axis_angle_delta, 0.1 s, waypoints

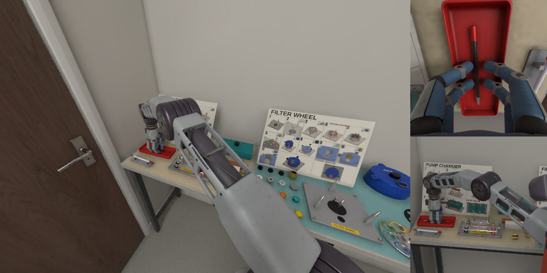R 1019 228 21, 1 0 -100, -79 61 -1, 17, tips 18 -16 147, 18 17 147, -18 16 147, -18 -17 147. Base. Head -18 33. Camera 297 162 541, 80 -26 -54, -31 -95 0

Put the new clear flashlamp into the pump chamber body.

position: 0.0 0.0 2.1; gripper: 2.0; thumb: 0.0 -0.2 0.0; index: 0.0 0.2 0.0; middle: 0.0 0.2 0.0; ring: 0.0 -0.2 0.0
base: 0.0 0.0 0.0
head: 0.1 0.0
